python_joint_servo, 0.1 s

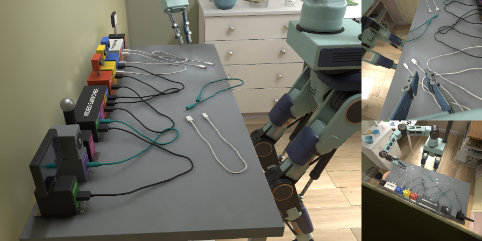R joints 70 82 77 69 -47 97 -117, 466 -226 896, -23 52 -82, 92 40 0, 22. Torso joints 361. Base. Camera 516 1093 1313, -2 -86 -51, -100 3 -2
arm.servo_j([1.216, 1.435, 1.341, 1.208, -0.821, 1.684, -2.036])
arm.gripper.move(0.022)
torso.move(0.361)
base.move(0.000, 0.000, 0.000)

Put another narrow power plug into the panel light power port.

arm.servo_j([1.198, 1.425, 1.331, 1.237, -0.849, 1.736, -2.147])
